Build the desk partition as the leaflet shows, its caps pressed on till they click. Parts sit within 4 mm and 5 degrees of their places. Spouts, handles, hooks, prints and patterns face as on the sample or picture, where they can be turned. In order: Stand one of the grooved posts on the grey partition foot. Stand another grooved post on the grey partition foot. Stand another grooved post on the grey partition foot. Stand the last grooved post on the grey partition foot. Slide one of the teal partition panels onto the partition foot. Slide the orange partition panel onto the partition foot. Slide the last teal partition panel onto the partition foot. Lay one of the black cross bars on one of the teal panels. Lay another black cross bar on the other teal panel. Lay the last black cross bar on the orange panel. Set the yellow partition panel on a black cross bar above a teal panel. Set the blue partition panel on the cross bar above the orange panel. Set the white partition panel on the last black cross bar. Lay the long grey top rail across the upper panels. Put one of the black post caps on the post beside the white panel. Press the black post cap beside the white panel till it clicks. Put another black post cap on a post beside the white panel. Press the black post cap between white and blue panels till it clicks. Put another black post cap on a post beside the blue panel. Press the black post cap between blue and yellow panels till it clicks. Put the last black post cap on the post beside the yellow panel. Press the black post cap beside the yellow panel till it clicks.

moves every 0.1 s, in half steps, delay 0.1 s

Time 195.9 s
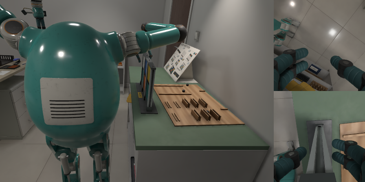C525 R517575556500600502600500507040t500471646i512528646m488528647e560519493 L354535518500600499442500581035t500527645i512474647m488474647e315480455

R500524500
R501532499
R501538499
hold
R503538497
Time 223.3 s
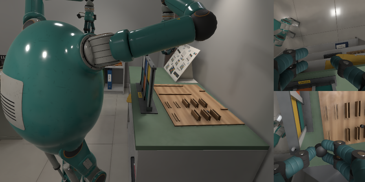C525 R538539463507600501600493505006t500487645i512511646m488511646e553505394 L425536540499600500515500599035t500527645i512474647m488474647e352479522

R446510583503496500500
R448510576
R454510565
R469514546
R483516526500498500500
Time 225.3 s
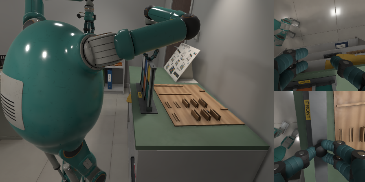C525 R522553488507600502599493508006t500487645i512511646m488511646e550508420 L425536540499600500515500599035t500527645i512474647m488474647e352479522

Rt500506498i500495498m500495498
R500504500t500499500i500501500m500501500
Rt500498500i500502500m500502500
Rt500497499i500503500m500503500
Rt500497499i500504500m500504500
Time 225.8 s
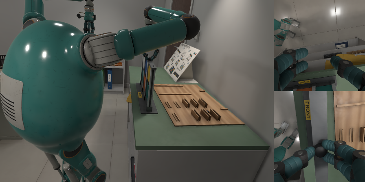C525 R522553488507600502599493508011t500485645i512513646m488512646e550508420 L425536540499600500515501599035t500527645i512474647m488474647e352479522

Rt500487500i500514500m500514500
Rt500487501i500514500m500514500
Rt500491501i500510500
hold
hold
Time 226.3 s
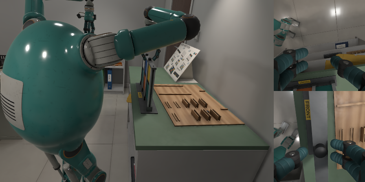C525 R522554488507600502599493508037t500472645i512527646m488526646e550508420 L425536540499600500515500599035t500527645i512474647m488474647e352479522

R500500500501500501500
R500500500500500503500
R501500501500500506500
R501500501501500507500
R503500500500500508500
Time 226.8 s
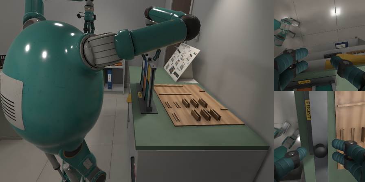C525 R522554488505600502600495508039t500471645i512528646m488528646e550509419 L425536540500600500515500599035t500527645i512474647m488474647e352479522

R503502500498500507500
R503516500
R500534500e504508496
R500556500
R500570500
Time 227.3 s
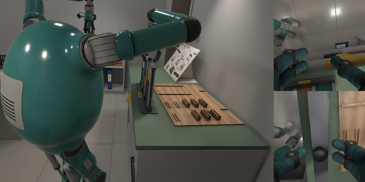C525 R522557488500600502600500508039t500471645i512528646m488528646e551510418 L425536540499600500515500599035t500527645i512474647m488474647e352480522

R500572500
R500562500
R500544500
R499532499
R499526499
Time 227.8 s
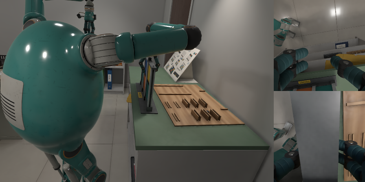C525 R522574488500600502600500508039t500471645i512528646m488528646e553518418 L425536540499600500515500599035t500527645i512474647m488474647e352480522

R500524500
R501528499
R501532499
R500534497
hold
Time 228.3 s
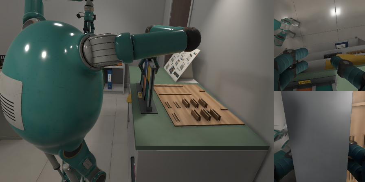C525 R522576488500600503600499508039t500471645i512528646m488528646e553519418 L424536539500600500515500599035t500527645i512474647m488474647e352480522

hold
hold
R504536496
R504540496
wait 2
R502522496
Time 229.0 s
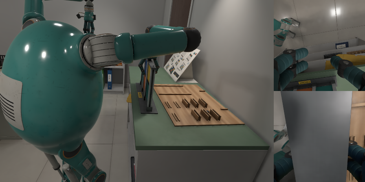C525 R522576488500600504600499508039t500471645i512528646m488528646e553520418 L424536539499600500515501599035t500527645i512474647m488474647e352480522

R502504496
R503478497
R501446499e493468495
R500412500e490452495
R499396499
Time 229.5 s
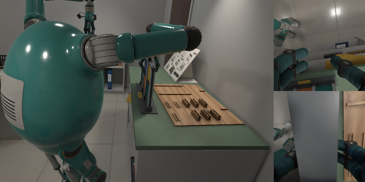C525 R522571488500600502600500508039t500471645i512528646m488528646e553517418 L425536540499600500515500599035t500527645i512474647m488474647e352480522

R501396499
R510398499500496500500t500504500i500497500m500497500
R531438493499482501500t500505500i500496500m500496500
R553482484497470500500t500505500m500496500
R567516478497464500500i500496500m500496500
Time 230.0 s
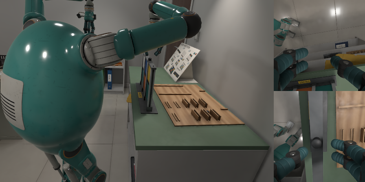C525 R525546487500600502599500513034t500474645i512526646m488526646e550506417 L425535540500600500515500599035t500527645i512474647m488474647e352480522

R572532477499462499500t500505499
R570542479499462499500t500501500
R569544477499462499500t500505499i500497500m500497500
R570548476500462500500t500498500i500500501m500499500e510518464
R573554476500462500500
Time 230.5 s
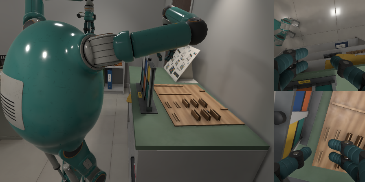C525 R544553481501600501589499546025t500479645i512521646m488522646e554512408 L425535540500600500515500599035t500527645i512474647m488474647e352480522

R573556476501462499500i500501500
R572560474503460500500
R573562473503462500500
R572564472503462500500
R573566470503462500500
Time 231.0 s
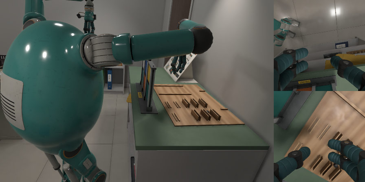C525 R563568475500600503567498574027t500477645i512522646m488521646e556518399 L425535540500600500515500599035t500527645i512474647m488474647e352480522

R575566469503462500500
R575568469503462500500
R573568467503462500500
R572568466503460500500e502522493
R574566465504460499500
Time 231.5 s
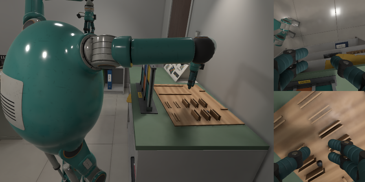C525 R584586466498600505538496593028t500477645i512522646m488521646e557526393 L425536540500600500515500599035t500527645i512474647m488474647e352480522

R574564465503462497500
R572562463503462497500
R569562466503464497500
R562560467501468499500
R540550479501478499500
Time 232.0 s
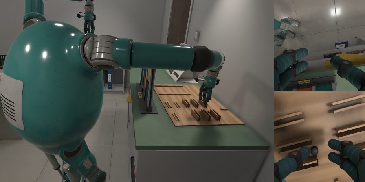C525 R603603457497600507504493600028t500477645i512522646m488521646e558534395 L425536540500600500515500599035t500527645i512474647m488474647e352480522

R519538491501488499500
R506520497
R501508499
R500502500499500499500
hold
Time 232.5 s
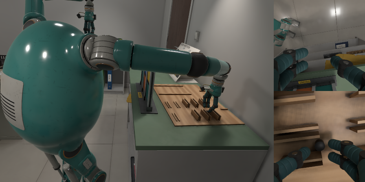C525 R609612454497600508492492599028t500477645i512522646m488521646e557540399 L425536540500600500515500599035t500527645i512474647m488474647e352480522

hold
R500510500
R501518499
R501524499
R500520500t500503500i500496500m500497500
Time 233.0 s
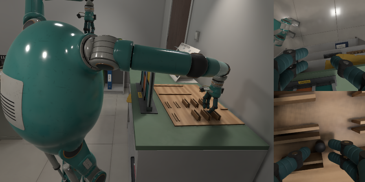C525 R609614454497600507492493599028t500477645i512522646m488521646e557541399 L425536540499600500515500599035t500527645i512474647m488474647e352480522

R500514500t500504500m500496500
R500506500i500495500
Rt500504500i500495500m500496500
Rt500504500i500495500m500496500
Rt500504500i500495500m500496500
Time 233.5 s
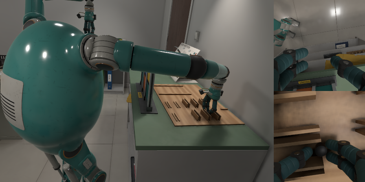C525 R609617454497600507492493599019t500481645i512517646m488518646e557542400 L425536540499600500515500599035t500527645i512474647m488474647e352480522

Rt500504500i500495500m500496500
Rt500504500i500495500m500496500
Rt500499500i500499500m500501500
Rt500509496i500493497m500494497
Rt500518491i500486493m500487494
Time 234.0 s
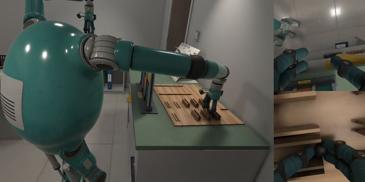C525 R609617454497600507492493599012t500484646i512512647m488514647e557542400 L425536540500600500515500599035t500527645i512474647m488474647e352480522

R500498500t500524487i500482491m500482492
R500482500t500522488
R500462500t500521489i500485493m500481492
R493438501499504499500i500486494
R479422503499510499500e503448470
